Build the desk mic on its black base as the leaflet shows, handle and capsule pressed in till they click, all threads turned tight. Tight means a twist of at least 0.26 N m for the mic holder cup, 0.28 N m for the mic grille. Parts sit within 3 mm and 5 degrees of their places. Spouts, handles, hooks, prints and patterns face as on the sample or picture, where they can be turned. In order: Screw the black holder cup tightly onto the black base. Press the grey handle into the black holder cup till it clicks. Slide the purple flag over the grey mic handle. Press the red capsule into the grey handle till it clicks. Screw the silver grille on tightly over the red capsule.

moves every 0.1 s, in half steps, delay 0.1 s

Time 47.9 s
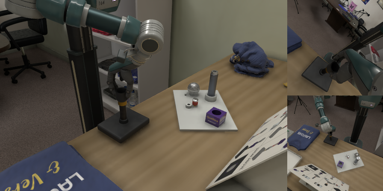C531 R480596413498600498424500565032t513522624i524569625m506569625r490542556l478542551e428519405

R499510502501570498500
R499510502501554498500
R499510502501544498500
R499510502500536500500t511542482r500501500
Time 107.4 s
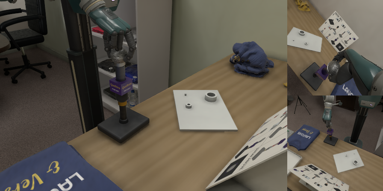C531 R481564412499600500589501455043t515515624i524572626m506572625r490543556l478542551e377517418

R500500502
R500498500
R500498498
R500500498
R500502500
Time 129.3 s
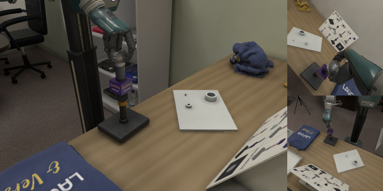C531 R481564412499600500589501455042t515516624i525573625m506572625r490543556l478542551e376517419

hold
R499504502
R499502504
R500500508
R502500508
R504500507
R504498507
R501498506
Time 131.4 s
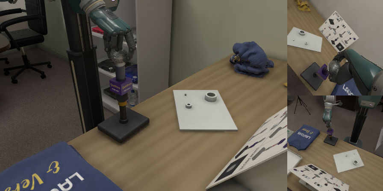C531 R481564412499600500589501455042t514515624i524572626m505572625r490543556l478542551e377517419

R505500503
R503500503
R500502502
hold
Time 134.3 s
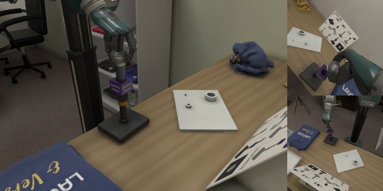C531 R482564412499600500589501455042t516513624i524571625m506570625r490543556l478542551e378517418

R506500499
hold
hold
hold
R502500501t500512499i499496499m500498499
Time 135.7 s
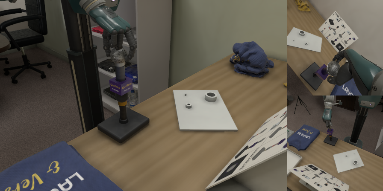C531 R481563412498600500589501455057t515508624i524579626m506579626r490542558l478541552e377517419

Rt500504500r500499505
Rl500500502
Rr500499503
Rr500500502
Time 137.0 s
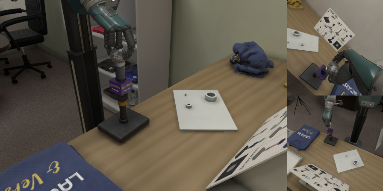C531 R481562412499600499582500443047t514511625i524573626m506573626r490540566l479539559e378516418

R497502505500588500500t501509500i500496499m500497499r500500499l500500499
R499502504500604500500t502513499i499493499m500495498r500500497l500500497
R499502504500614500500t502514499i499492499m500493498l501500497e615484457
R499502504500616502500t503514499i499490499m500492498r500500497
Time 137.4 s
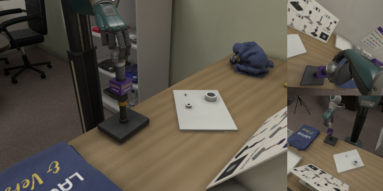C531 R481562412500600499539499408045t513513624i524573626m506573626r490540565l479539558e392515411

R501502506500616502500i499491498r500500497l501501497e620468476
R501504506500616502500r500500497e607436490
R501502504500616502500r500500497e594418503
R501502504500616502500t505514498r500500497l500500498e577430510
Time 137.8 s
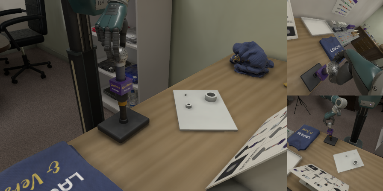C531 R480562412500600499459499409044t512513624i524572626m507573625r490540561l479540555e415507406

R501502504500616502500e561440514
R501502504500616500500e545446516
R503502503500618500500t505514499m499492498r500501498l500501499
R503502503501618498500
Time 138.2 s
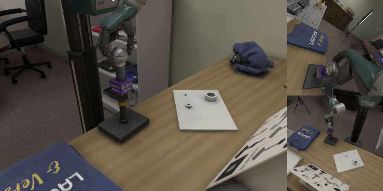C531 R480561413499600498406498467044t513514624i524573625m507573625r491540559l479540553e429494408

R502502501501616498500e486512495
R502502501501616498500m500491498r499501499l500501499
R502502501501616498500
R502502501501618498500
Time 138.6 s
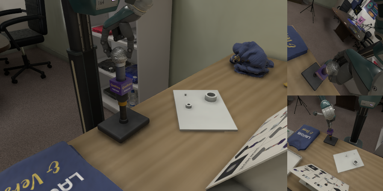C531 R480561413498600498411499546044t514514624i524573625m506573625r490541557l479541552e428495408

R502502500500618498500i499490498r500501499
R502502500500618498500
R502502500500616498500
R500502498501616498500
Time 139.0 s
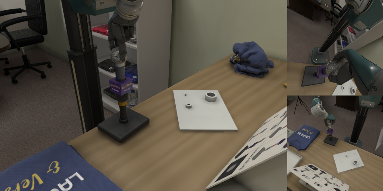C531 R480562414498600498473501596044t515514624i524574625m506573626r490542556l478541551e415499407

R500502498501618498500
R500502498500614498500
R500502500500596498500
R498502500500574498500
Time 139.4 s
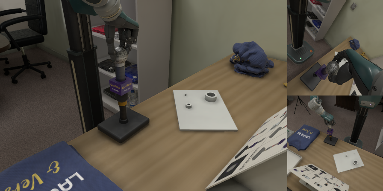C531 R481562413498600499551502586044t515514624i524574625m506573626r490542556l478541551e395506411

R498502500500542498500
R498502500500516498500
hold
hold
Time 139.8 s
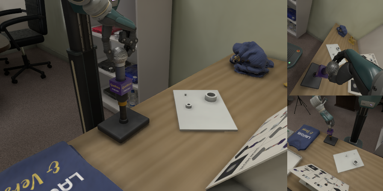C531 R481562413498600500577502564044t515514624i524573625m506573626r490542556l478541551e386510414

R499498502t501513498r500501499
hold
R499500502
hold
R499498504
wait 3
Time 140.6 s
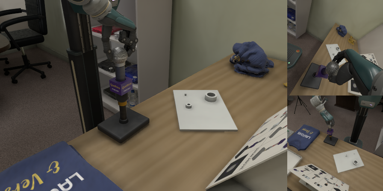C531 R481562413498600500577501564044t515513624i524573625m506572626r490543556l478541551e386510414

Rt500513499m500493498
R499500502500498500500t500506500i499496500m500496499
R496502501500494500500t501500500i500501500m500501500
R496502501500482500500t500499500
R498502500500468500500t500498500i500501500m500502500
R498500500498440500500t500497500i500501500m500501500
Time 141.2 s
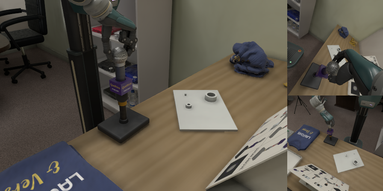C531 R481562413498600500572501570048t515513624i524575626m506574626r490543556l478541551e387509413

R499500502498414500500t500496500i500502500m500503500
R499498502500394500500t500496500i500507500m500509500r500499502l500498502
R499498502500384500500t500499500i500508499m501509499r500498506l500498505e604468478
R499496504500378500500t500501500r500499504l500499504
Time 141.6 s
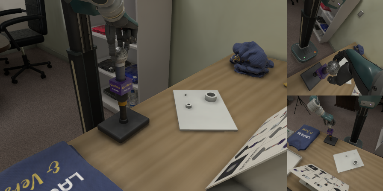C531 R480562413499600499517501599057t515509624i524581626m506581626r490542557l478540552e401505409

R500496506500376500500t500502500i500501500m500501500r500499507l500500503
R499498504500376500500m500498500l500500502
R499498502498376500500i500498500r500499505e575480502
R499498502498376500500l500500502
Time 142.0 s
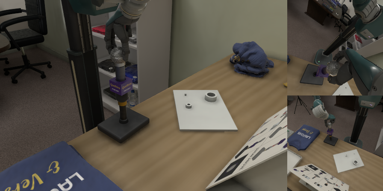C531 R480562413499600499435500576059t515510624i524584626m506584625r490540564l478540556e420500406

R500498502498378500500e544466510
R500500502498378500500l501500502
R498498500498376500500l501499502e508474508
R499498502498376500500l501500501
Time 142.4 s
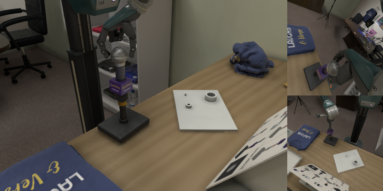C531 R481561413499600499400499498058t515510624i524583625m506583625r490540566l478540558e429495408

R500498502500378500500l500500501
R500498502500378500500e451496500
R500500502498378500500
R501498504498376500500
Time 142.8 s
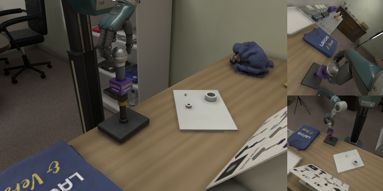C531 R481561412500600499437499422058t515510624i524583625m506583625r490540566l479539560e424493408

R501500504500378500500
R501498504500380500500
R501498504498382500500
R501498504498388499500
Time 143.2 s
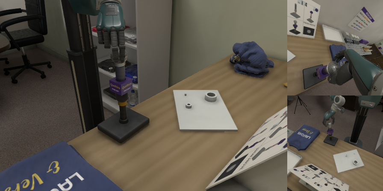C531 R481561412499600499518499402058t515510624i524583625m506583625r490540566l478539560e402499409

R501500504500394498500
R500498502500404498500
R502498500500420498500
R502498500500446498500
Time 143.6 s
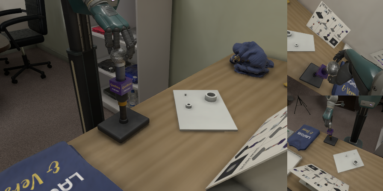C531 R481562413498600499579500439058t515510624i524583625m506583625r490540566l478539560e381513416

R500498502501474498500
hold
R499500504500500500500
hold
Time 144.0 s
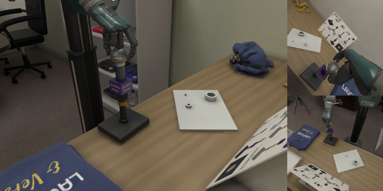C531 R481562412499600499589500454058t515510624i524583625m506583625r490540566l478539560e377516419

hold
R500500502500502500500t500505500i500495500m500495500
R499500502500504500500
R499500502500508500500t500505500i500495500m500495500
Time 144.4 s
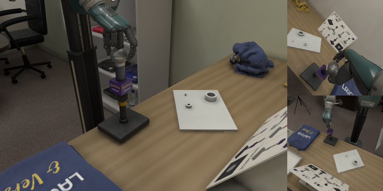C531 R481562412499600499588500453054t515512624i524581625m506581625r490540566l478539560e377516419

R499498504500510500500t500499500i500495500m500495500
R501498504500516500500i500495500m500495500
R500500502500524500500m500495500
R500500502500544500500i500496500m500495500
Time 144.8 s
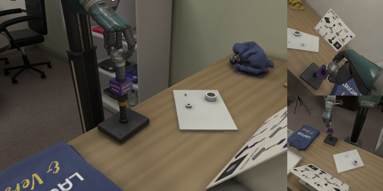C531 R481562412499600499583500445048t515512624i524575625m506575625r490540566l478539560e378515418

R499500502500564502500t501503500i500501500m500499500
R497500505500588502500t501508500i500498500m500497499r500500499l500500499
R497500505500604500500t501513499i499496499m500495498r500500497l501500497
R499500504500614500500t501513499i499493499m500493498
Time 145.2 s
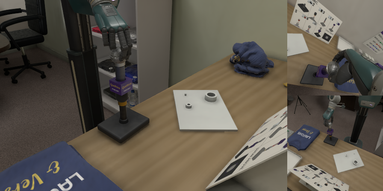C531 R481562412499600499546500411046t515514625i524575625m507575626r490540566l478539559e387510413

R499500504500616500500t501513498i499492499m499491498r500500497e628438474
R499500504500616502500i499492499r500500497l501500498
R499500504500616502500l500500498e605466492
R499502504502614501500r500500497l500500498e589464502
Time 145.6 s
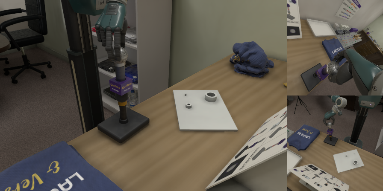C531 R481561412500600498467498405044t515514624i524573625m506574625r490540562l479539556e411498408

R497500505500616500500r500500497l500500498e577462510
R499500504500616500500
R499500504502616500500m500492498r500501497l500501498
R499500504502616500500e518512498
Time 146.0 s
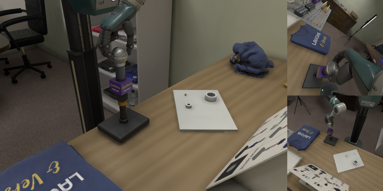C531 R480561412499600498409498459044t515514624i524573625m506574625r491540559l479540554e427492408

R501500504502616500500
R501500504500614500500r499501499l500501499
R501500504500614498500e474516494
R501500504500616498500
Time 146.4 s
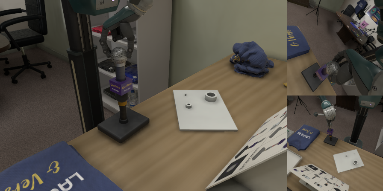C531 R480561413498600499407499538044t515514624i524573625m506574625r490541557l478541552e429495408

R501500504500616498500r500502499l500501499
R502500501500614498500
R502500501500614498500
R500500502500614498500
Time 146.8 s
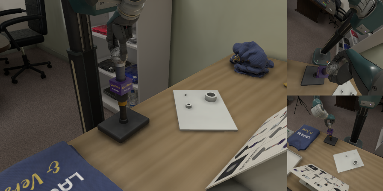C531 R480562413498600499464500593044t515514624i524573625m506574625r490543556l478542551e419498407

R500500502500616498500
R500500500500616498500
R500500500498612499500
R500500502498594499500
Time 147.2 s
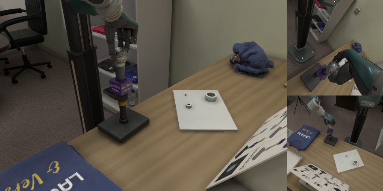C531 R480562414498600500543501590044t515514624i524573625m506574625r490543556l478542551e399504409

R500500502500572498500
R500500502500540498500
hold
hold
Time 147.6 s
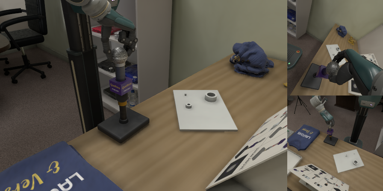C531 R481562413499600501577501563044t515514624i524573625m506574625r490543556l478542551e386510414

R499500502498500500500
hold
hold
R499500502500498500500t500510499i499495499m500494498
R499500502500492500500t500503500i500498500m500498500
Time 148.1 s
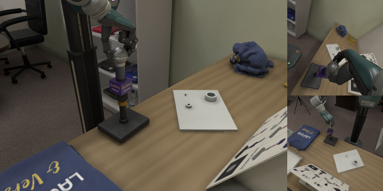C531 R481562413499600500577501563044t515514624i524573625m506574625r490543556l478542551e386510414

R499500502498482500500t500499500i500501500m500501500
R499500502498468500500t500499500i500501500m500501500
R499500502500442500500t500498500i500502500m500502500
R499500502500416500500t499497500i500502500m500502500e574468475
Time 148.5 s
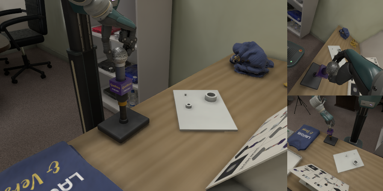C531 R480562413499600499569501573047t516513624i524575625m506576626r490543556l478542551e388509413

R499502502499394502500t500494500i500507500m500507500r500499501l500499501
R499500502498382500500t500497500i500507500m500508500r500499502l500500503
R499500504500378500500t500499500i500506500m500507499r500498506l500499504e605476484
R499498504500376500500t500502500i500502500m500502500r500499504l501498506
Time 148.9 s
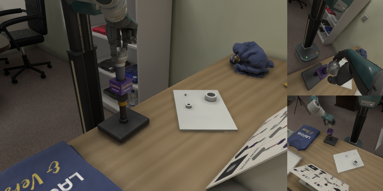C531 R480562413498600499506501600058t515509624i524582626m506582626r490542557l478542552e406503408

R499498502498376500500i500499500m500499500r500498504
R499498502498376500500r500498503l500499502e575480502
R499498502498376500500r500499503l500500502
R499498502498376500500e541478506
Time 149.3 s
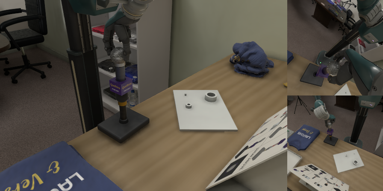C531 R480562413499600499427500568058t515511624i524583626m506583626r490540562l478540558e423499407

R499498502498378500500r500500502e527468510
R500498502499378502500r500500502
R500498502500376502500l501499501e493480506
R500498502500376500500r500501501
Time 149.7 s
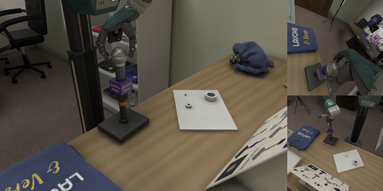C531 R480562412499600498401499488057t515511624i524583626m506583626r490539565l478540559e429493408

R499498502500378500500
R499500504500378500500e430504499
R501500504500378500500
R503498503500378500500
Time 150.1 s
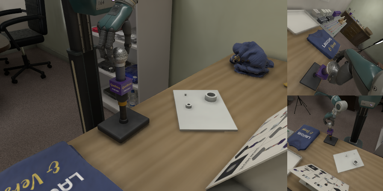C531 R480562412499600499446498416057t515511624i524583626m506583626r490540566l479539560e420492408

R501498504500380500500
R501498504500382498500
R501498504500386498500
R500498502498392499500
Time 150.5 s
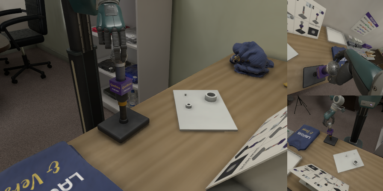C531 R481562412499600500528500404057t515511624i524583626m506583626r490540566l479539560e396502411

R502500501500406498500
R502500501500422498500
R500498502500446498500
R500498500500474498500
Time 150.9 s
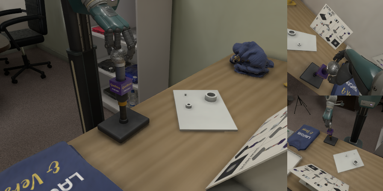C531 R481562413498600499582501443057t515511624i524583626m506583626r490540566l479539560e379514417

hold
hold
hold
hold
hold
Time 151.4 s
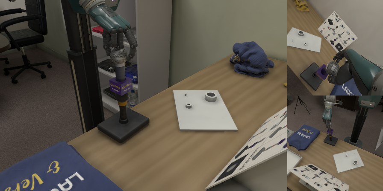C531 R481562412499600499588500453057t515511624i524583626m506583626r490540566l479539560e377516419

R500500506
hold
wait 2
R499500502500502502500t500505500i500495500m500495500
R499500502500504502500
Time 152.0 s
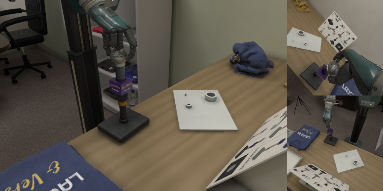C531 R481563413499600499588500453057t515511624i524583626m506583626r490540566l479539560e377516419

R501498504500506500500t500505500i500495500m500495500
R501498504500510498500t500504500i500495500m500495500
R499498504500516500500t500499500i500495500m500494500
R499498502500524500500i500498500m500494500
